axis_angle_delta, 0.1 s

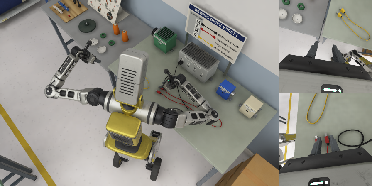R 371 -95 57, 16 56 -81, 96 -27 0, 28. L 362 381 181, 48 -22 -85, -42 -91 0, 46. Base. Camera -456 -294 1451, 45 21 -87, 33 -94 -5

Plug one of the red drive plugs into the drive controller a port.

right position: 0.1 -0.2 -2.1; rotation: 0.01 0.03 1.00 0.8; gripper: 2.2
left position: 0.0 0.0 0.0
